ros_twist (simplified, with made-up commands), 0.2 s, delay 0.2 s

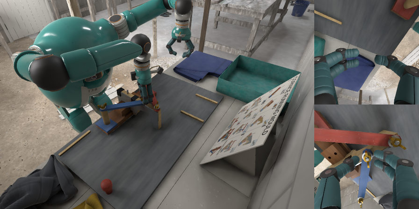R 446 -1 152, 1 -1 -100, 86 -51 1, 30, tips 0 -24 145, 12 23 147, -12 24 147. L 428 305 204, 0 -1 -100, -94 -35 1, 28, tips 0 24 129, 12 -22 131, -12 -22 131. Base. Camera 871 -473 686, -45 59 -67, 81 59 -2

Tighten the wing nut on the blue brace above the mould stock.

right_twist: {linear: {x: 0.001, y: 0.000, z: -0.002}, angular: {x: 0.01, y: -0.01, z: 0.02}}
right_gripper: {position: 0.019}
right_thumb: {thumb_x: 0.000, thumb_y: 0.011, thumb_z: 0.001}
right_index: {index_x: 0.000, index_y: -0.011, index_z: 0.001}
right_middle: {middle_x: 0.000, middle_y: -0.008, middle_z: 0.001}
left_twist: {linear: {x: 0.000, y: 0.000, z: 0.000}, angular: {x: 0.00, y: 0.00, z: 0.00}}
left_gripper: {position: 0.029}
left_thumb: {thumb_x: 0.000, thumb_y: 0.000, thumb_z: 0.000}
left_index: {index_x: 0.000, index_y: 0.000, index_z: 0.000}
left_middle: {middle_x: 0.000, middle_y: 0.000, middle_z: 0.000}
cmd_vel: {linear: {x: 0.000, y: 0.000}, angular: {z: 0.00}}
